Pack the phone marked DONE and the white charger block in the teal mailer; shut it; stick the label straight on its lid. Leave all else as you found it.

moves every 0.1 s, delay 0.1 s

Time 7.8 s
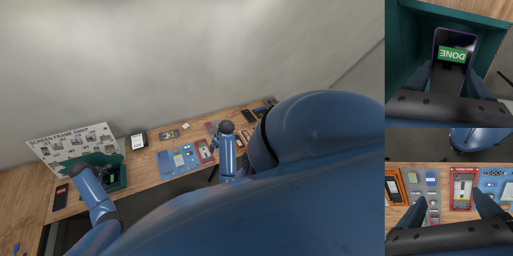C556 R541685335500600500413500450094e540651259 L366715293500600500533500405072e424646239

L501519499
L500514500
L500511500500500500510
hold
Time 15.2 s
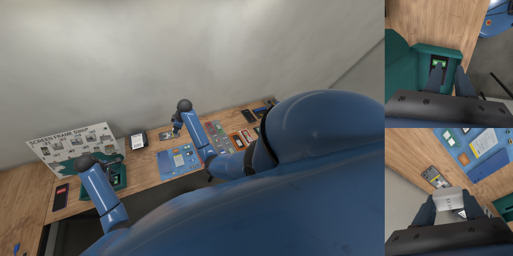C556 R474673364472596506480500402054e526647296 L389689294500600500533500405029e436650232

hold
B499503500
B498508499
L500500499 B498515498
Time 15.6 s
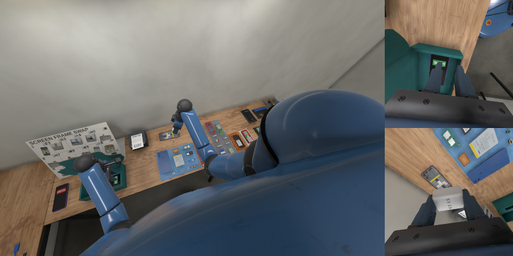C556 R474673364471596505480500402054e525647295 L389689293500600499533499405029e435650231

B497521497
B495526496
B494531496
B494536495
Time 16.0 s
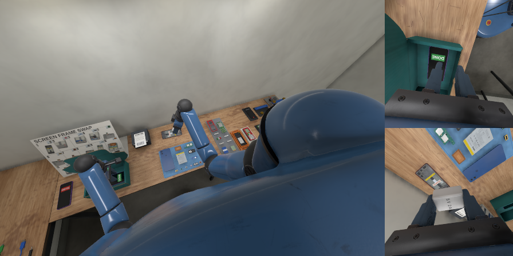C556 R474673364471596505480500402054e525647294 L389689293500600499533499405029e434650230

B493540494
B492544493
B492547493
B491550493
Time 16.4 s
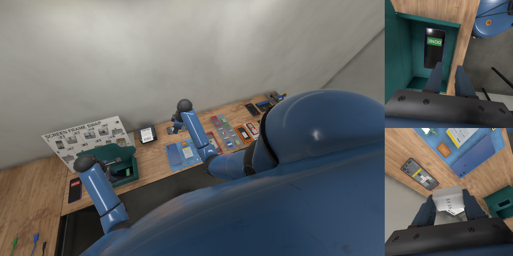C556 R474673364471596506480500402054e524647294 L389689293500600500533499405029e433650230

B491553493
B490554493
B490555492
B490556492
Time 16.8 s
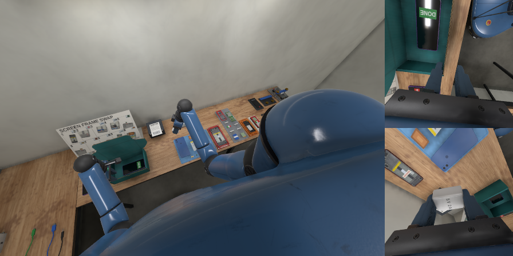C556 R474673364472596506480500402054e524647294 L389689293500600500533500405029e433650230

B491556492
B491555492
B491553492
B491551493
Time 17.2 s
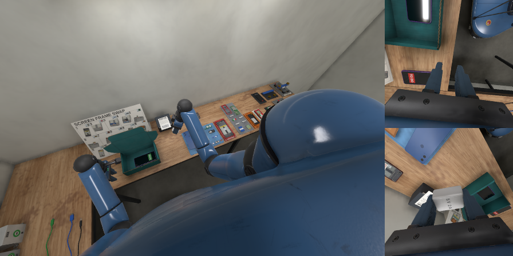C556 R474673364472596506480500402054e524647294 L389689294500600500533500405029e434650230

B491549493
B492546494
B492541494
B493537495
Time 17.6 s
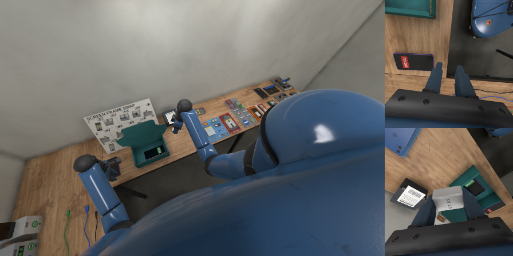C556 R474673364472596506480500402054e525647295 L389689294500600500533500405029e434650231

B494533495
B495528496
B496523497
B497517498
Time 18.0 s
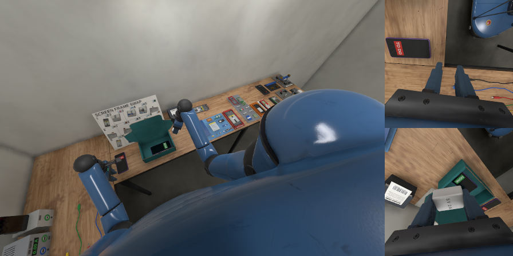C556 R474673364472596506480500402054e526647295 L390689294500600500533500405029e435650231

B498511498
B499505499
hold
hold
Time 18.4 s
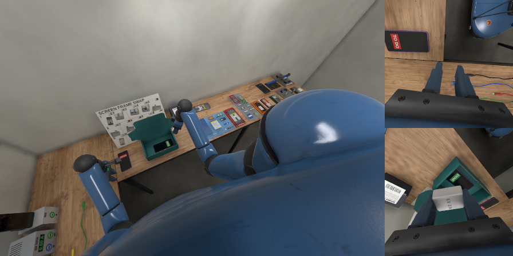C556 R474673364472596506480500402054e527647296 L390689294500600500533500405029e436650232

R501501501 L501501501
R500506500e500506500 L500506500e500506500
R499514499e500515500 L499514499e500515500
R499521499e500521499 L499522499e500521499
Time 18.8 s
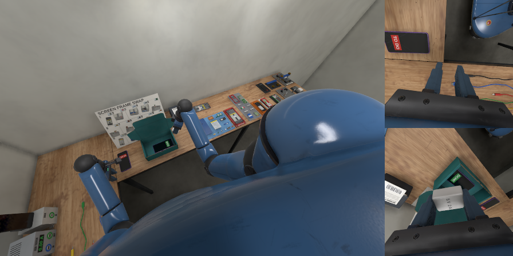C556 R474673364471596506480500402054e526649296 L389689294500600500533500405029e435651232

R500524499e501522499 L500525499e501522499
R501524500e501521499 L501524500e501521499
R501521500e500520500 L501520500e500520500
R500515500e499519502 L500515500e499520501
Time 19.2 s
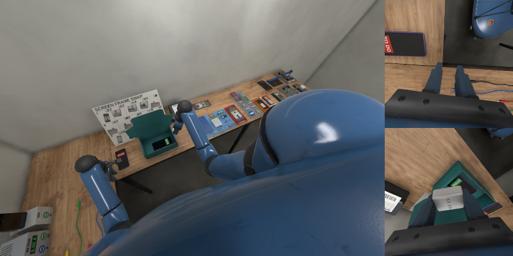C556 R474675364472596506480500402054e527649295 L389691293500600500533499405029e436651231

Re499513502 Le499514501
hold
R500499500
hold
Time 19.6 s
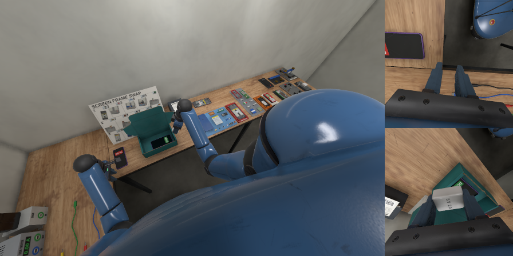C556 R474672364472596506480500402054e526647296 L389688293500600500533500405029e436650232

hold
R487503495500495500500
R472507491500490500500
R462509487500487500500
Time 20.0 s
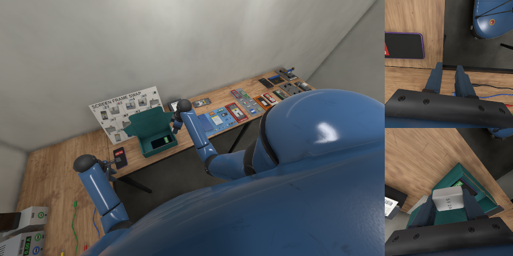C556 R470674362471596504485500401054e524647296 L389689293500600500533500405029e435650232

R457509486500485500500
R456509485500484500500
R456509485500484501500
R456509485500484501500
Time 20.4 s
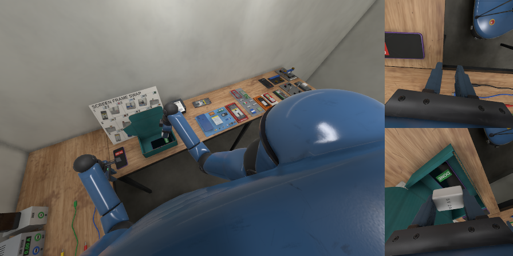C556 R452678356472596497508500400054e516644299 L389689293500600500533500405029e436650232

R456509485500484501500
R456509485500485501500
R458510485500485500500
R464508488500487500500
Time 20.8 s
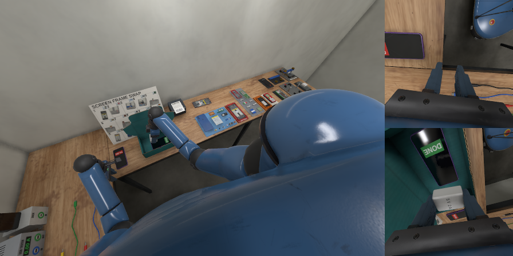C556 R432683350473596490531499405054e505638302 L389689293500600500533500405029e436650232

R473505491501490501500
R486502495
R497500498500499500500 L501500500
hold
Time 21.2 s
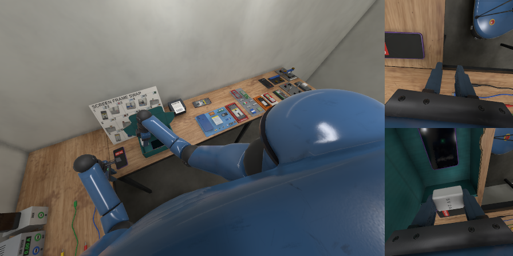C556 R423685347474596488543500410054e500636304 L389689293500600500533500405029e436650232

hold
R500513501
R500527501
R501533500
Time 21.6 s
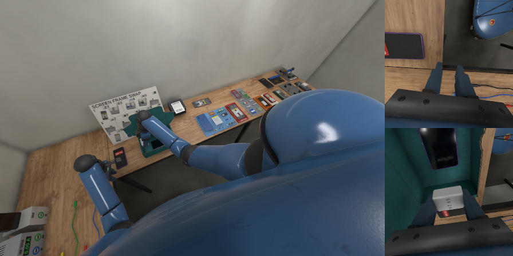C556 R422689347474596487543500410054e500635304 L389689294500600500533500405029e436650232

R501532500
R500526500
R500518500
R500513500
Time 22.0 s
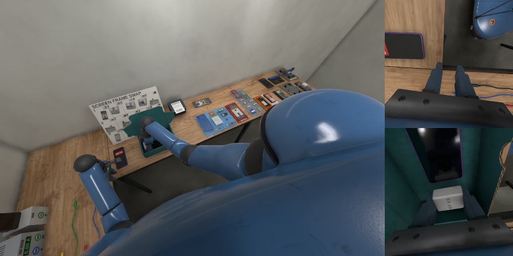C556 R422702347474596487543500410054e499635304 L389689293500600500533500405029e436650232

R500510499500500500515
R500505500
hold
hold
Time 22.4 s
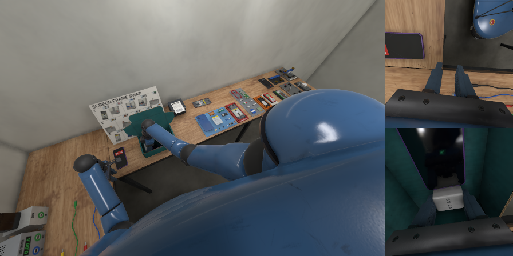C556 R422705347474596487543500410054e499635305 L389689294500600500533500405029e436650232

hold
hold
hold
hold
R500484499 L503490511505500497500
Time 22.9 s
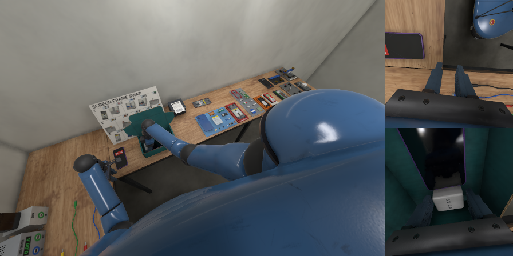C556 R422705347474596487543500410069e499635305 L389689294500600500533500405029e436650232

R501467500 L506480523510500493500
R505456501500500501500 L507474531513499491500
R511454501498500502494 L509471534515499490500
R523460503496500503500 L509468536516500489500
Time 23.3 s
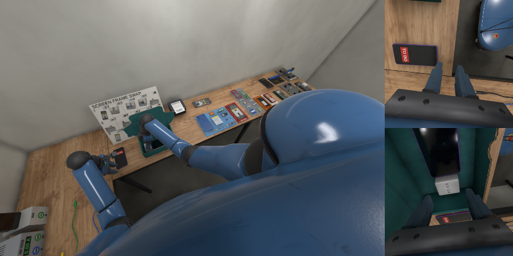C556 R425688347472595487543500409069e502637303 L393679306513598518534513407029e432649236

R535466506495500504488 L510467537515500488500
R543473507494501506500 L510466538513499487500
R546476508493501507493 L511465539511499485500
R547479512493500507500 L511465538508500483500
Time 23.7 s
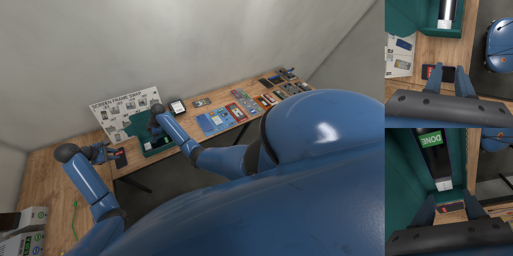C556 R442675350464591480542496409050e513642303 L397664323531588537539524411029e424645244

R545480517494500507494 L511466536505501482500
R542482522495500508500 L510468533502501482500
R540485528495500509494 L510469531500501481500
R536488533496500509500 L509469530499501481500
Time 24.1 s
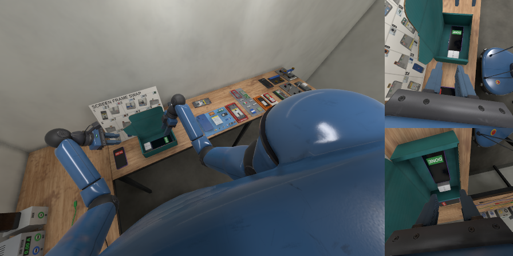C556 R461667359453584473542495409038e522642307 L402649338554574539543515411029e415637257

R533489538497500509494 L509470530498502482500
R531491540498500509500 L507472532498502484500
R528492542499500509496 L504476534499501486500
R522493543499500509500 L500486533499501491500
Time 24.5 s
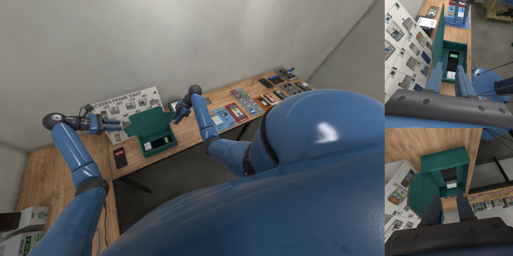C556 R474663377442575470543498410029e528637319 L405637352572560535543502410029e408625269

R515494542499500507500 L496494529
R501497536500500504500 L496499517
R489498527 L498500505
R489499513 L499500499501499500500
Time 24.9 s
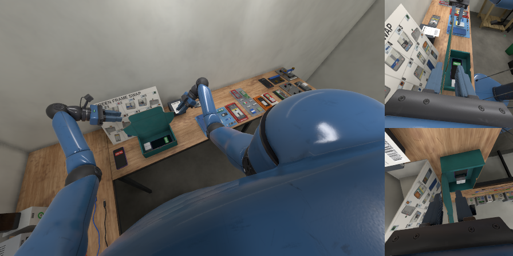C556 R476662392436570469543500410028e528627332 L403636360574558534542499409029e405617275

R495499503
hold
hold
R495506497 L506504503
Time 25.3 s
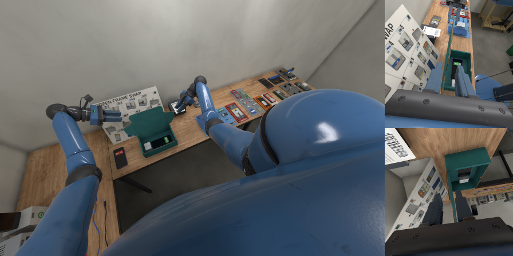C556 R475661394436571470543500410028e528626333 L403636360574557535543500410029e405618275

R489512495 L511509506
R486515493 L514511507
R487515493 L513510506
R487514493 L513510506
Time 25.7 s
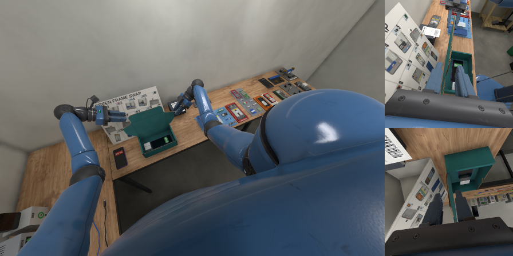C556 R469667391436571470543500410028e526627331 L409640362574557535543500410029e409619276

R487513494 L513510506
R489512495 L512509505
R491511495 L511507504
R494506497 L506504503
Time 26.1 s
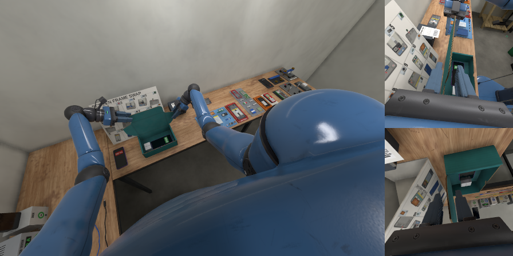C556 R464673389436571470543500410028e523628330 L414644365574557535543500410029e411621276

R498501499
L500500499
R501499500500500500495 L500500499500500500495
hold
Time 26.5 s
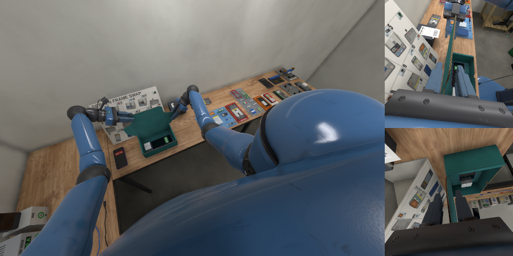C556 R464673389436571470543500410028e523628330 L414645365574557535543500410029e412621276

R500500500500501500495 L500499500500500500495
hold
L500499500500500500495
R500499499500499500495
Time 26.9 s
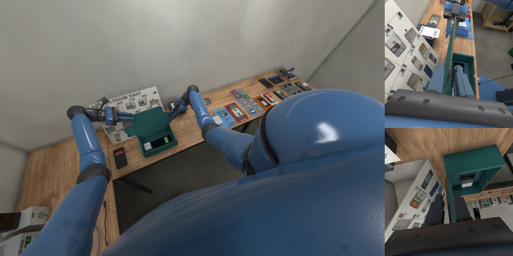C556 R464674389436571470542500409023e523628329 L414645365574557535543500410024e411621276

hold
R500500500500500500495
L501500499500500500495
R501499500500500500495
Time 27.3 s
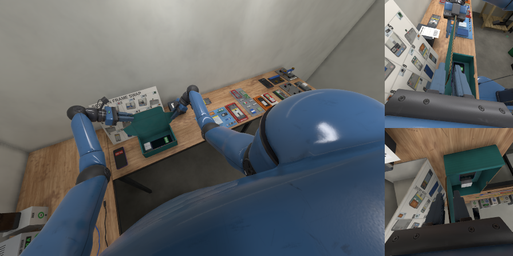C556 R464674388436571470543500410018e523628329 L414645365574557535543500410014e412621276

R501499500500500500495 L500500500500500500496
R500500500500500500495
R500500500500500500496 L500499500500500500497
R500499499500500500497
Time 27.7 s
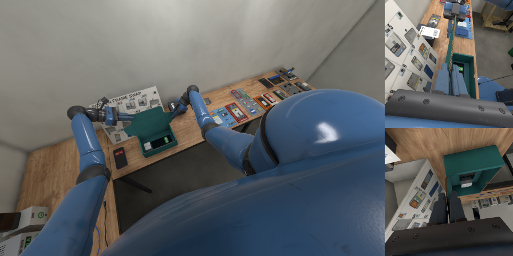C556 R464674389436571470543500410009e523628330 L414645365574557535543500410003e411621276

L500499499500500500497
R500500500500500500497
R500500500
L500499500500500500504
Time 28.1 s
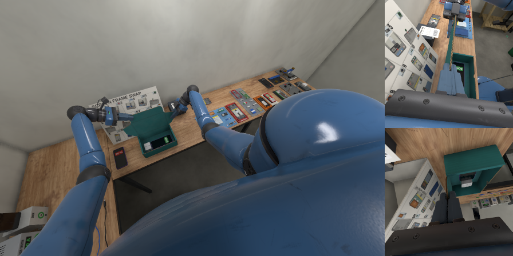C556 R464674389436571470543500410007e523628330 L415645365574557535543500410002e412621276

L500499500501500501500
L501499498505500503500
L502500496510500505500
L502501495513500506500
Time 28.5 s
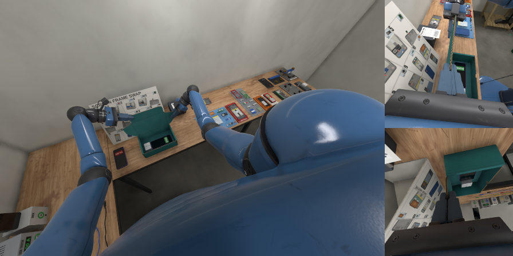C556 R464674388436571470543500410007e523628329 L415645364572557539543508410002e413624273

L502501495515500507500
L503501495516500508500
L503502495517500508500
L502502495517500508500
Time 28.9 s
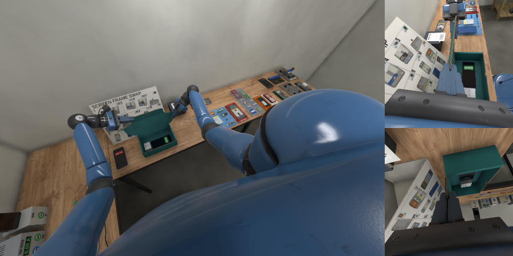C556 R464674389436571470543500410007e523628330 L416645362566554552540533415002e418633265

L502503495517500508500
L502503495517500509500
L502504496517500509504
L502504496517500508500
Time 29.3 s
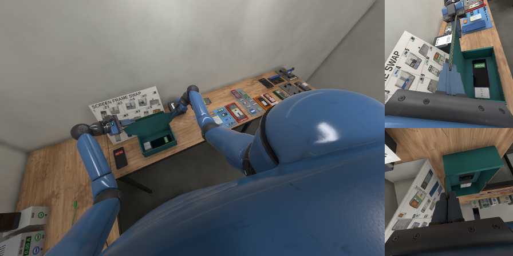C556 R464674389436571470543500410007e523628330 L417646360560547565535558426003e422640256

L502504496516500508500
L502505496516500508500
L502505497516499508500
L502505497516499508500
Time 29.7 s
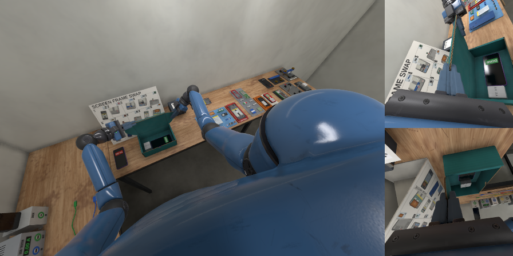C556 R464674389436571470543500410007e523628329 L418648358555536575527578443003e427644248

L502506497516500508500
L501506498517500508500
L501506498516500508500
L501506498516500508500
